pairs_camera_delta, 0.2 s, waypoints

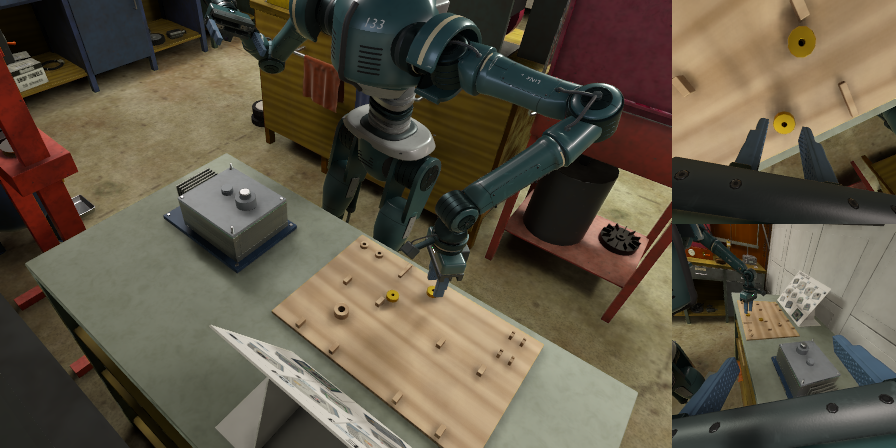R -236 -444 1122, 40 79 -45, -76 2 -65, 110. L 215 128 970, -3 72 69, -11 -69 72, 36. Base. Camera 800, 3 -73 -69

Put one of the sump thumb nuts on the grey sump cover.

R: position x=+0 y=+0 z=+0 | L: position x=-2 y=+9 z=+9 rotation rx=+0.0 ry=+0.1 rz=+0.1 | base forward=+0 left=+0 turn_left=+0.0
